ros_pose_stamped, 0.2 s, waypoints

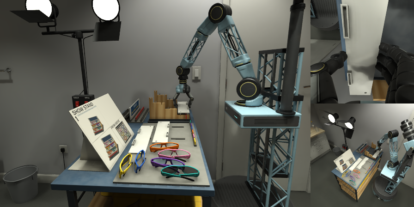R 460 -277 90, 0 0 -100, 100 -2 0, 77, tips 0 -51 176, 30 49 178, 0 49 178, -30 49 178. Base. Camera 527 1260 452, 10 -97 -22, -99 -9 -3
pose: {position: {x: 0.4599, y: -0.2774, z: 0.0895}, orientation: {x: 0.713, y: 0.701, z: 0.001, w: 0.002}}
gripper: {position: 0.0767}
thumb: {thumb_x: 0.0000, thumb_y: -0.0509, thumb_z: 0.1756}
index: {index_x: 0.0303, index_y: 0.0489, index_z: 0.1781}
middle: {middle_x: 0.0000, middle_y: 0.0491, middle_z: 0.1781}
ring: {ring_x: -0.0303, ring_y: 0.0492, ring_z: 0.1781}
base: {forward: 0.0000, left: 0.0000, turn_left: 0.000}

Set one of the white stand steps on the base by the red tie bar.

pose: {position: {x: 0.4622, y: -0.2775, z: 0.0874}, orientation: {x: 0.713, y: 0.701, z: 0.001, w: 0.002}}
gripper: {position: 0.0620}
thumb: {thumb_x: 0.0000, thumb_y: -0.0198, thumb_z: 0.1689}
index: {index_x: 0.0303, index_y: 0.0319, index_z: 0.1761}
middle: {middle_x: 0.0000, middle_y: 0.0320, middle_z: 0.1761}
ring: {ring_x: -0.0303, ring_y: 0.0322, ring_z: 0.1761}
